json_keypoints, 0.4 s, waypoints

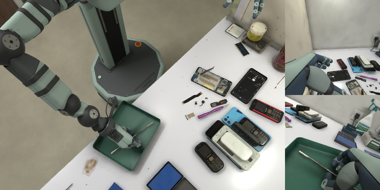R 529 -356 4, 12 41 -90, 99 -13 8, 10, tips 14 23 91, 15 55 92, 5 36 62, -9 34 55. L 532 154 240, 19 -73 -66, -97 -26 1, 81, tips 13 10 103, 18 -89 104, 3 -89 105, -11 -90 102. Camera 725 -434 803, -34 25 -91, 70 71 -7
{"right": {"points": [514.0, -405.8, 112.1, 513.9, -354.5, 2.6, 543.4, -358.3, 4.9], "thumb": [14.4, 23.1, 90.6], "index": [14.8, 54.7, 92.1], "middle": [5.0, 36.4, 62.0], "ring": [-8.7, 33.6, 55.5]}, "left": {"points": [509.6, 241.7, 318.3, 483.8, 141.0, 240.0, 580.9, 167.1, 239.1], "thumb": [12.6, 10.3, 103.3], "index": [17.8, -89.0, 104.3], "middle": [3.4, -89.5, 105.3], "ring": [-10.6, -90.1, 102.1]}}

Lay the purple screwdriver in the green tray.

{"right": {"points": [513.0, -405.0, 113.1, 513.3, -353.8, 3.6, 542.0, -357.5, 5.8], "thumb": [14.4, 24.0, 90.6], "index": [14.8, 54.3, 92.1], "middle": [5.0, 36.3, 61.9], "ring": [-8.8, 33.6, 55.7]}, "left": {"points": [509.4, 241.7, 318.3, 483.6, 141.0, 240.1, 580.8, 167.0, 239.2]}}
